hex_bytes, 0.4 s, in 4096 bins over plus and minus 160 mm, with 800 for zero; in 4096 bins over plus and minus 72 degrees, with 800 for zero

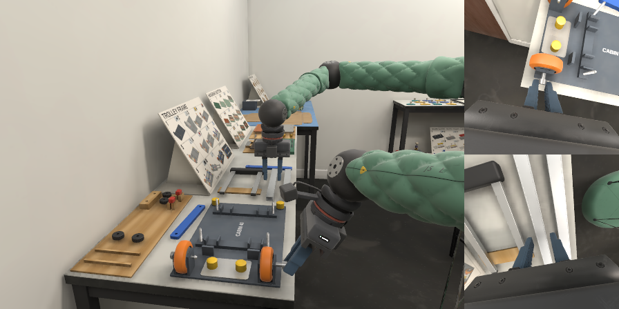R 120 376 986, 0 100 0, 98 0 -19, 34. L 99 375 518, -47 88 9, 19 0 98, 14. Base. Camera 1218, -1 29 96, 100 3 0

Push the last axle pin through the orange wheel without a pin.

800800800800800800B15858801841800800800FF3800800800
